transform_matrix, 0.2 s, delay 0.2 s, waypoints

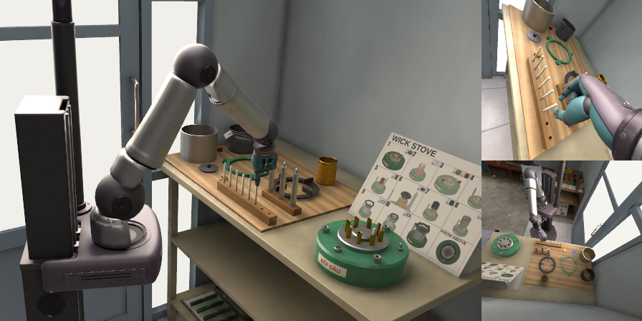R 478 304 127, 2 5 -100, 32 95 6, 9, tips 15 30 124, 15 64 125, 6 43 74, -10 41 66, -22 39 59. Base. Camera 64 -1126 776, 22 90 -37, 97 -22 6
matrix: -0.947 0.321 0.019 0.478 0.321 0.945 0.053 0.304 -0.001 0.056 -0.998 0.127; gripper: 0.009; thumb: 0.015 0.030 0.124; index: 0.015 0.064 0.125; middle: 0.006 0.043 0.074; ring: -0.010 0.041 0.066; little: -0.022 0.039 0.059
base: 0.000 0.000 0.000

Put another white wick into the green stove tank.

matrix: -0.949 0.314 0.020 0.477 0.314 0.948 0.053 0.306 -0.002 0.057 -0.998 0.110; gripper: 0.010; thumb: 0.015 0.029 0.124; middle: 0.006 0.044 0.074; ring: -0.010 0.040 0.065; little: -0.022 0.040 0.059
